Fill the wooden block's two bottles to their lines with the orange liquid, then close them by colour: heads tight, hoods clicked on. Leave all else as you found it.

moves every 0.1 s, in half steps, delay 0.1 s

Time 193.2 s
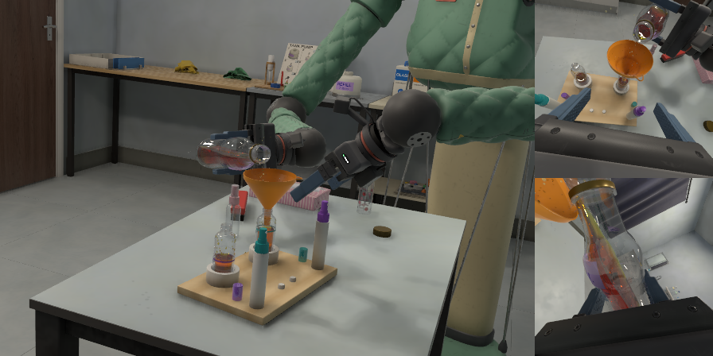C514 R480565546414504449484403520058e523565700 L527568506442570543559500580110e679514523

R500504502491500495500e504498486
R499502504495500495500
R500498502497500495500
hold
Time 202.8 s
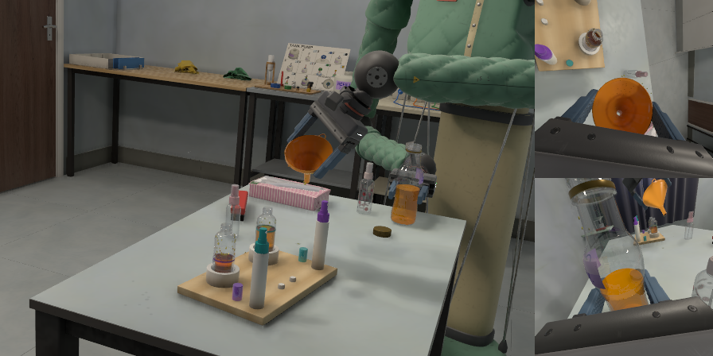C514 R591594602464513408407500537057e584581775 L526566550448584515436450559088e679511521

L536536547530438474500e498530514
L536538549530438476500e496534518
L536540549528440476500
L536540549528440476500
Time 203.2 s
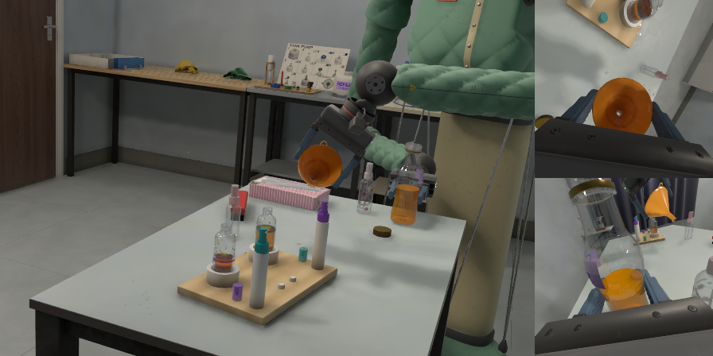C514 R591594602464513408407500537057e584581775 L534574559458590512411456515088e680517525

L534540547528440476500
L534544547528438474500e497542524
L532546545530438474500e497542524
L529546540528440476500e498544526
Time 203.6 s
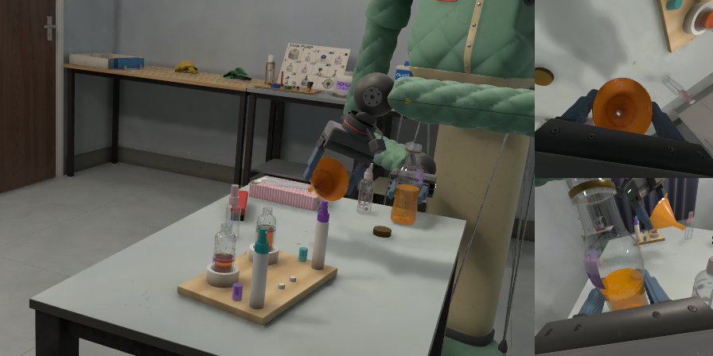C514 R591594602464513408407500537057e584581775 L541583568469594514409475467088e680526529

L527550538527442478500e500546530
L522552533523450479500
L515554522519460482500
L510554514512474489500
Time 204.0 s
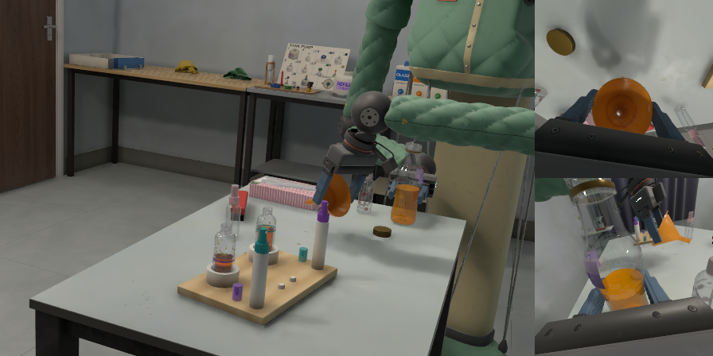C514 R591594602464513408407500537057e584581775 L545595574477595521425496434088e680535535

L505548509505486495500
L501536504500494498500
L499528504500498500500
L500516502
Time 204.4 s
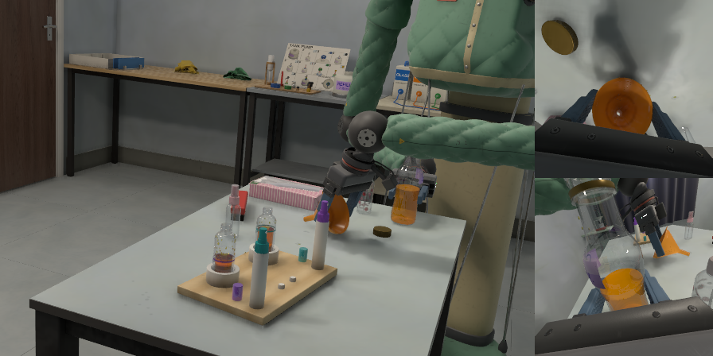C514 R591594602464513408407500537057e584581775 L546604575478595522430500429088e681539539

L500506500500500500522
hold
hold
hold
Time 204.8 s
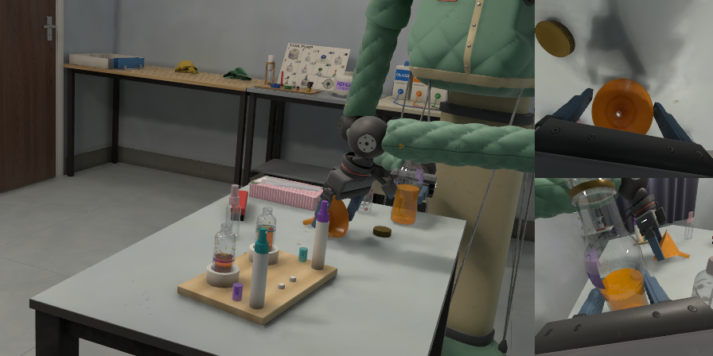C514 R591594602464513408407500537057e584581775 L546605575478595522430500429110e681540539

hold
hold
hold
hold
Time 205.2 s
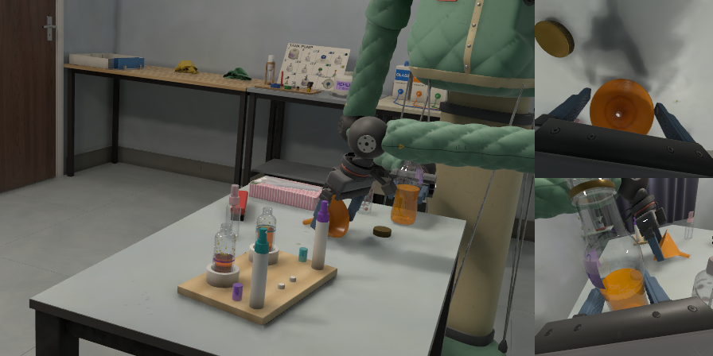C514 R591594602464513408407500537057e584581775 L546605575478595522430500429110e681539539

hold
hold
L502486502
L502474502e495488491
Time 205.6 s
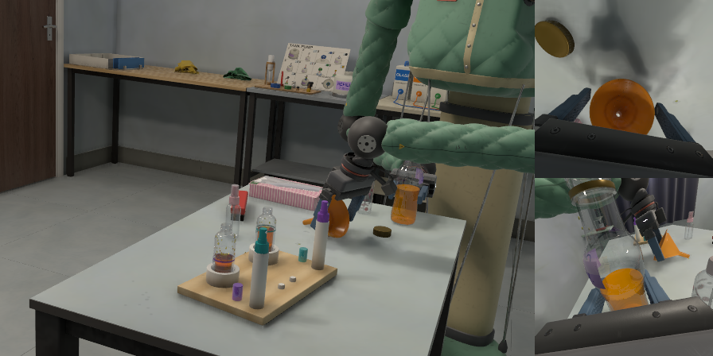C514 R591594602464513408407500537057e584581775 L546604575478595522430500429110e681539539

L500452502e494480485
L500434502e494478483
L503414505498508500500e493470479
L511404506494516497460e490460472
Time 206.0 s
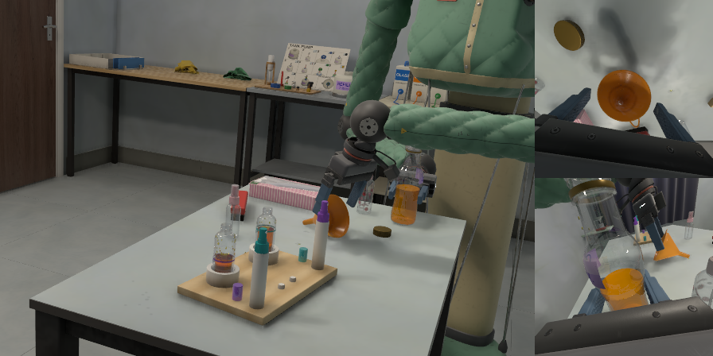C514 R591594602464513408407500537057e584581775 L546592575478595522428499430110e681534535

L531404512488530496460e494452467
L552422517485542494460e503450466
L575454525483552492465e516456472
L589492528481558491500e527466480
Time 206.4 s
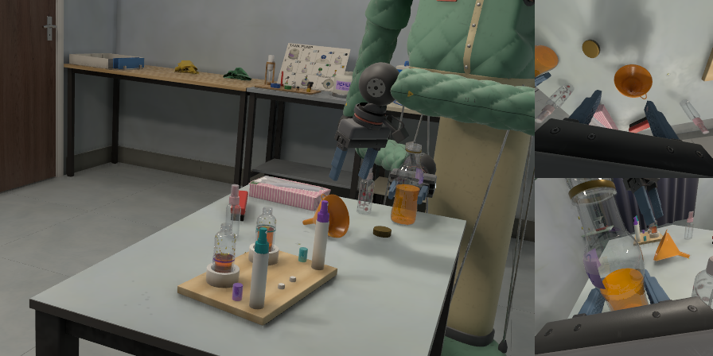C514 R591594602464513408407500537057e584581775 L556576578487598517412496452066e682524528

L591538527479560491500e530482488
L582570523479560491500e525496497
L560584516481554491500e510506503
L541584512485546494500e499508506
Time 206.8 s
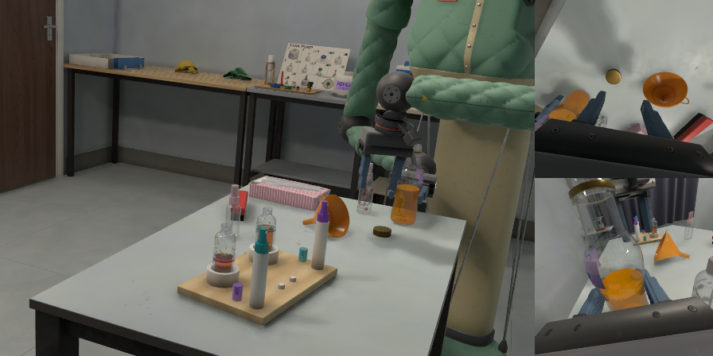C514 R591594602463513408407500537057e584581775 L572588582497600506400497492062e688522527

L523566507489534494500
L514542504492522497500
L506520503494512497500
hold
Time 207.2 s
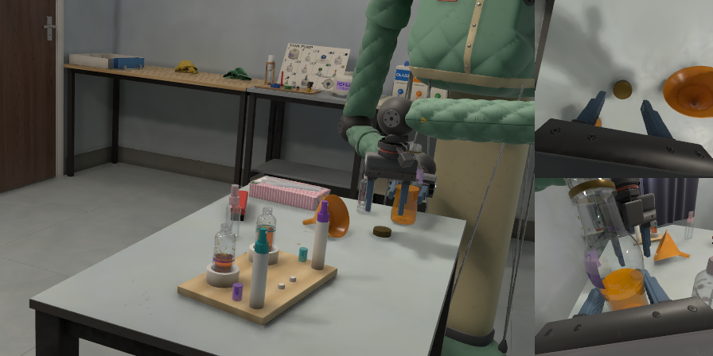C514 R591594602464513408407500537057e584581775 L576599583500600500401500511062e687524528

hold
hold
hold
hold
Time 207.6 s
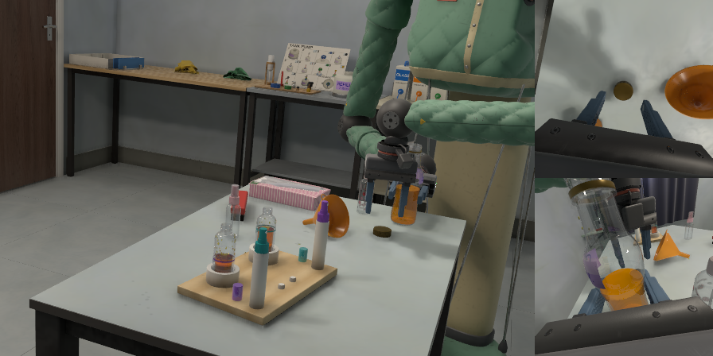C514 R591594602464513408407500537057e584581775 L576599583500600499401500511062e687524528

hold
hold
hold
L500502502
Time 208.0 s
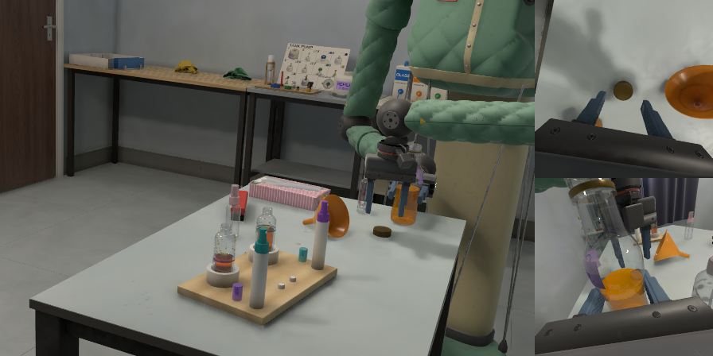C514 R591594602464513408407500537057e584581775 L576599583500600499401500511062e687524528

L502510500
L502520500502500500500
L502526502502500500492
L502532502
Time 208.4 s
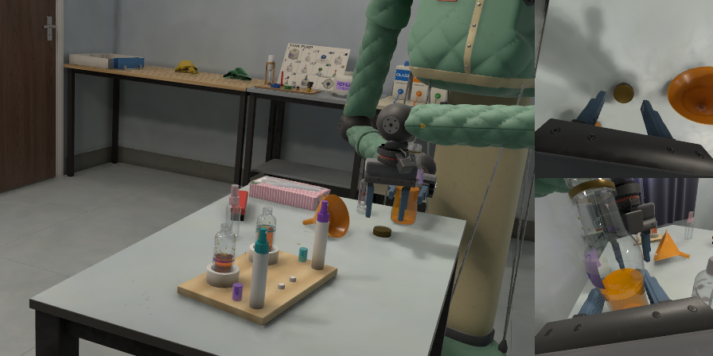C514 R591594602464513408407500537057e584581775 L576603582500600500401500511062e687525529

L500532502
L500528500
L500522502
L502516502
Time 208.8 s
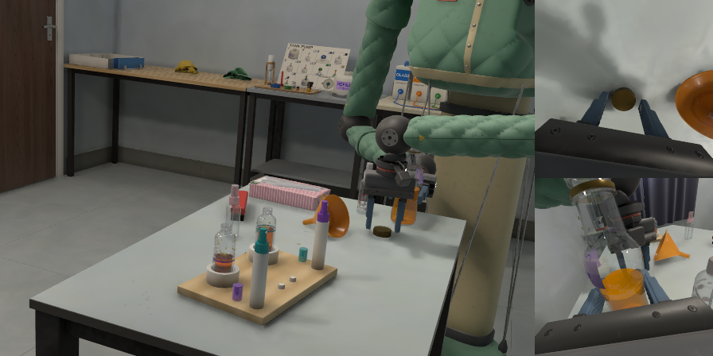C514 R591594602464513408407500537057e584581775 L576610582500600500401500511054e687528531

L500510502500500500482
hold
L500500502500500502493
hold
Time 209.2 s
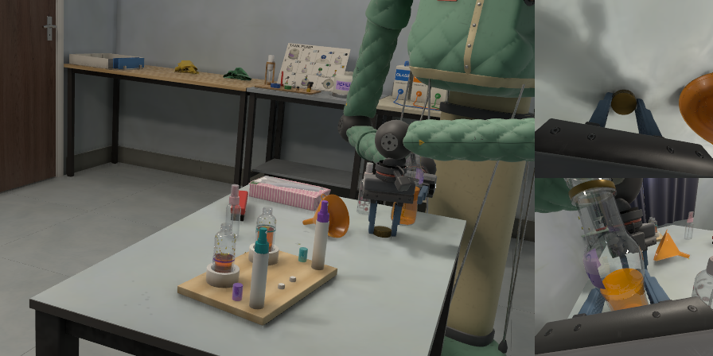C514 R591594602464513408407500537057e584581775 L576611582500600500401500511040e688529531

hold
L500492502e493494495
L499480504500502500500
L493460509500510500500
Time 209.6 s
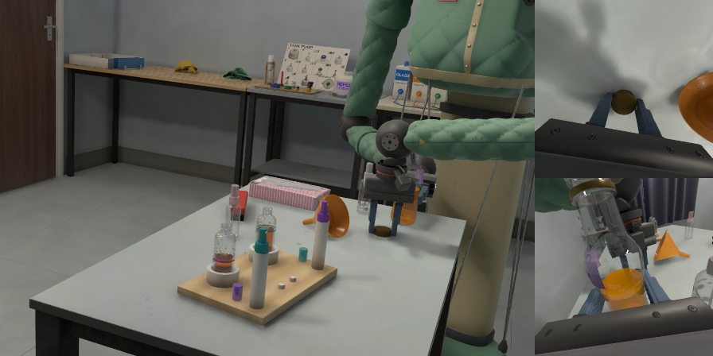C514 R591594602464513408407500537057e584581775 L576609582499600500401499511040e687528530

L483444520500520498500
L463428535498538500500
L449420549498556500500e419466485
L441414564500570500500e401458484
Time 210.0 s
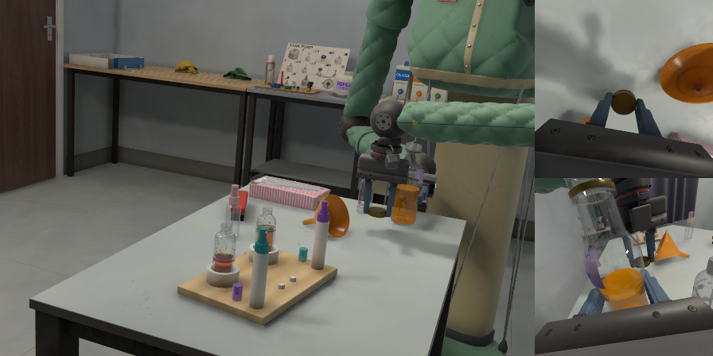C514 R591594602464513408407500537057e584581775 L570597589500600500407500536040e678523528

L438408570500576500500e392454489
L443406573500578500500e394452493
L450402572500580500500e398446496
L462400571500580498500e404442497
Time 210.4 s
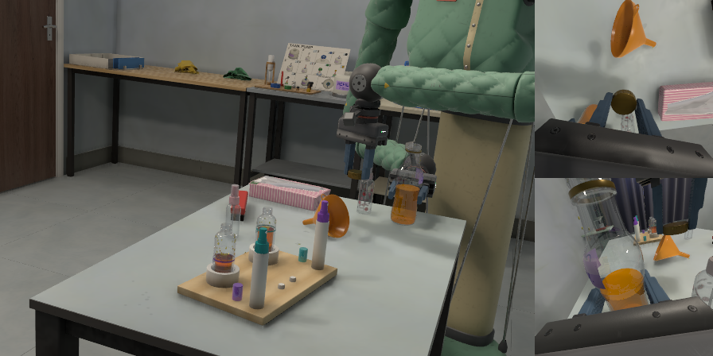C514 R591594602464513408407500537057e584581775 L558577603499600500440500580040e656512526

L476400569500578498500e416440496
L501398565500580500500e437434491
L529406552500580500500
L562426531500578500500
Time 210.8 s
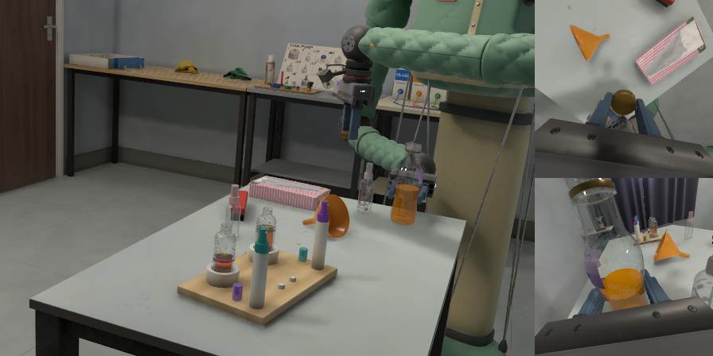C514 R591594602464513408407500537057e584581775 L557558616500600500493500600040e643499524

L591448513500580500500
L611480489502578498500
L617502472502578498500
L612520463500574498500e610468467
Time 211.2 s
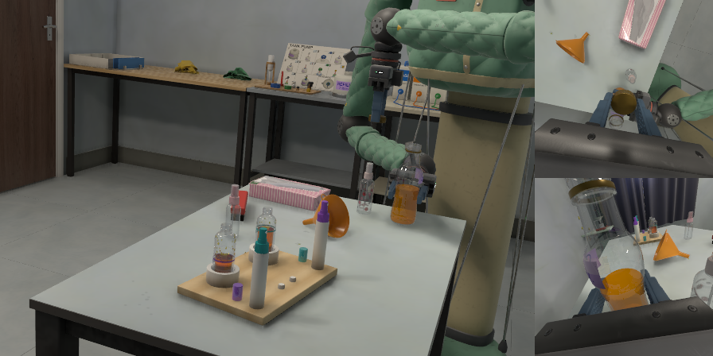C514 R591594602464513408407500537057e584581775 L578552615500600500548500588040e656491517

L598524463500566500500e603466474
L571520471500550500500e581478483
L543514484500532500500e554490491
L519508493498516500500
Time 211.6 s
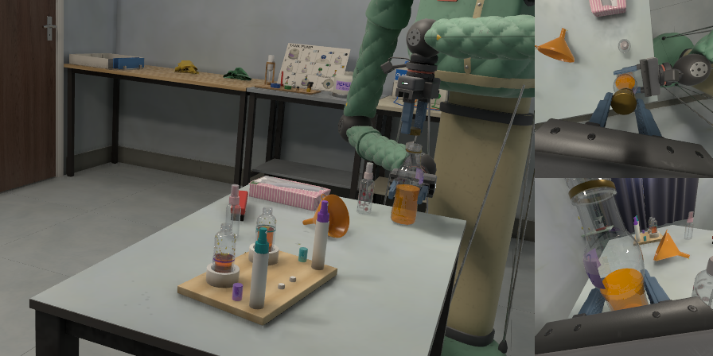C514 R591594602463513408407500537057e584581775 L593556608500600501576500564040e673486513

hold
hold
hold
hold
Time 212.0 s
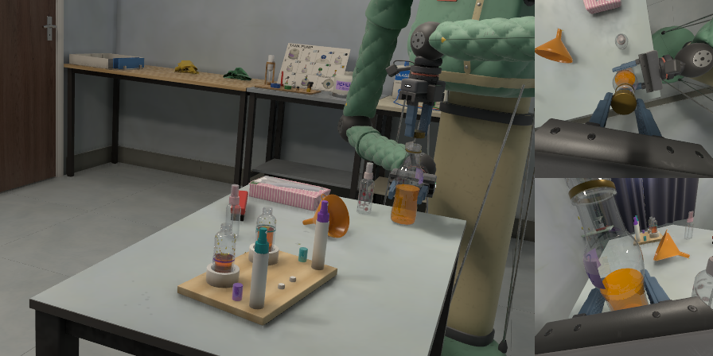C514 R591594602464513408407500537057e584581775 L594557608500600500578500563040e674486513

hold
L502498502
hold
hold
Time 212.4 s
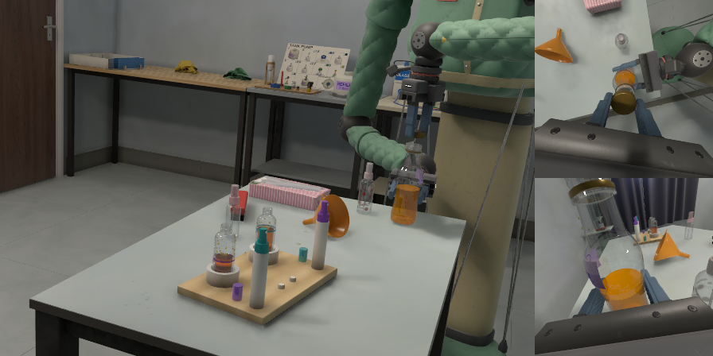C514 R591594602464513408407500537057e584581775 L594557607500600500578500563040e674486513

hold
hold
hold
hold
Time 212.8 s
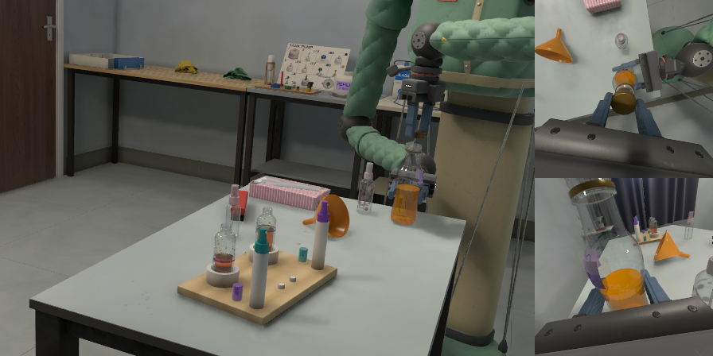C514 R591594602464513408407500537057e584581775 L594557608500600500578500563040e674486513

hold
hold
L499502504
L499508504
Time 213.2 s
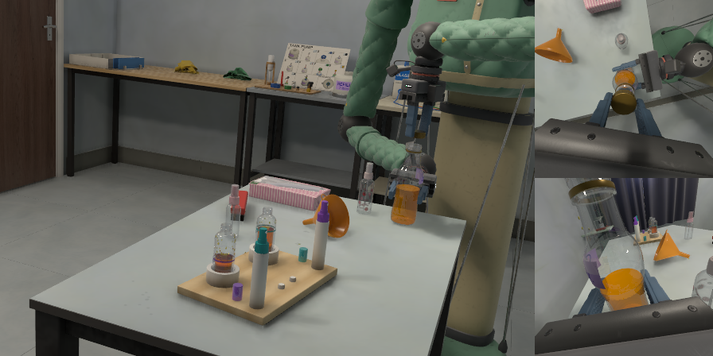C514 R591594602464513408407500537057e584581775 L594557608500600500578500563040e674486513

L499514506500500498500
L501518506
L501516504
L500512502500494500500
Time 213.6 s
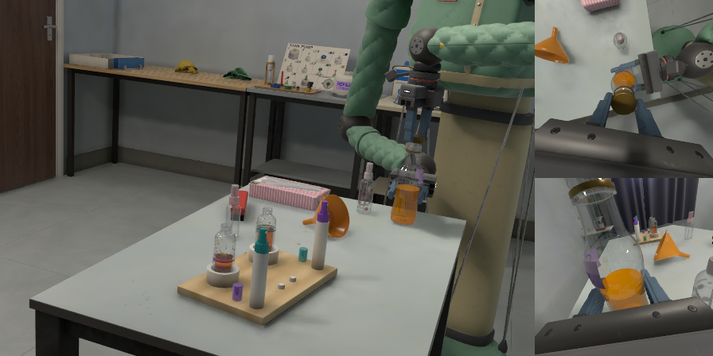C514 R591594602464513408407500537057e584581775 L594561608501600500578499563040e674488514

L500506502500462500500
L500502502498426500500
L501500504498404500500e519540509
L499500504498400500500
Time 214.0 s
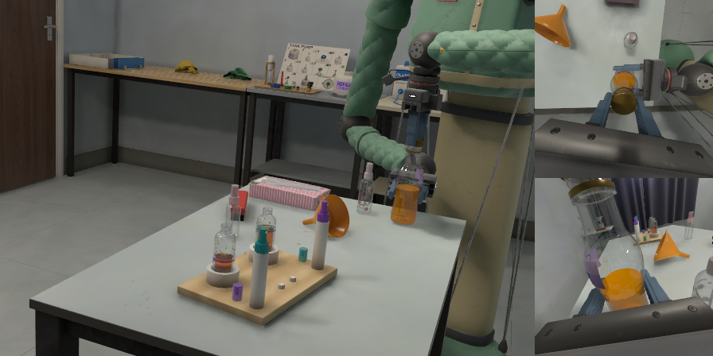C514 R591594602464513408407500537057e584581775 L594562608501600500544500590040e676494515

L499500504500402500500
L499500504500402500500
L499498504500402500500e516538512
L499498504498400500500
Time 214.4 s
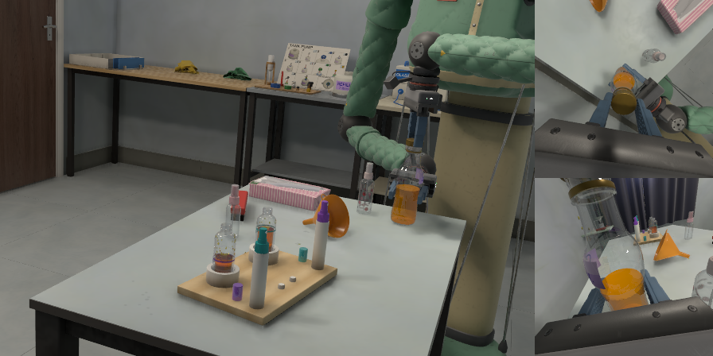C514 R591594602464513408407500537057e584581775 L594562608501600501475500597040e680503518

L498498502498402500500
R500496502 L500500502498404500500
L500500500500400500500e522538517
L502500502500400500500
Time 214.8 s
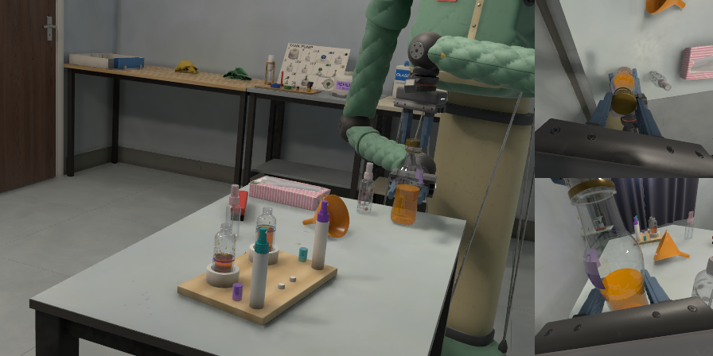C514 R591594602464513408407500537057e584581775 L594563608501600501418500557040e684512522

L502498502498402500500
L501500504498402500500
L499500504498402500500e515542522
L499500506498408500500
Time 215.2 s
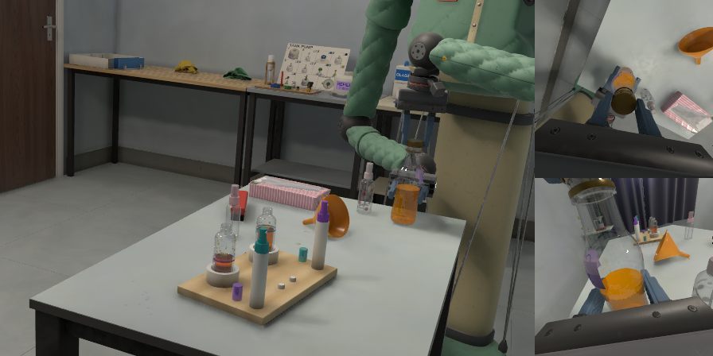C514 R591594602464513408407500537057e584581775 L594563608501600500400501491040e687521526

L499500504498440502500
L499504504500474502500
L500504502500496500500
L500504502
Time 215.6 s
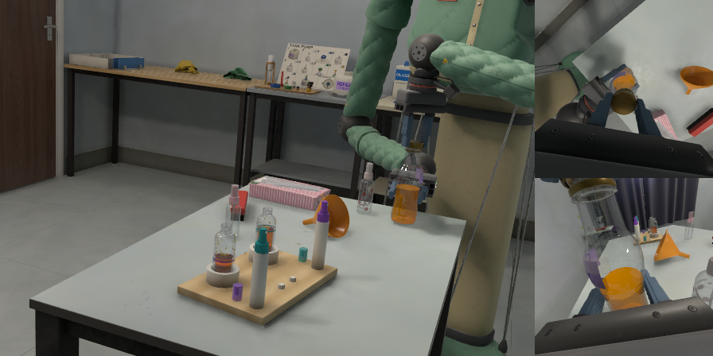C514 R591594602464514408407500537057e584581775 L594564608500600500407500464040e689525529

L500504502
hold
L500502502
hold
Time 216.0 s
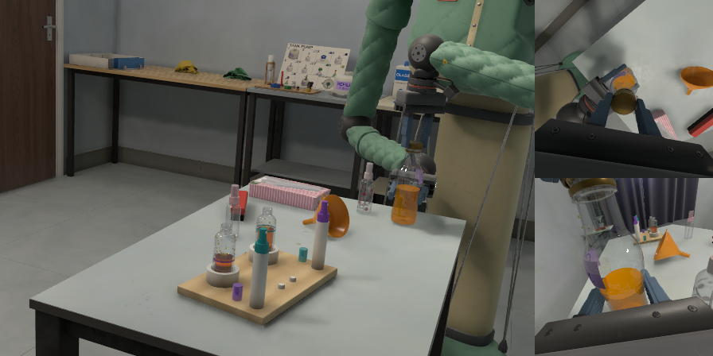C514 R591594602464514408407500537057e584581775 L594564608500600501407501465040e689525529

L500502502500508500500
L499502504500546500500e492476485
L499502504500586500500
R500494502500498500500 L499502504500608500500
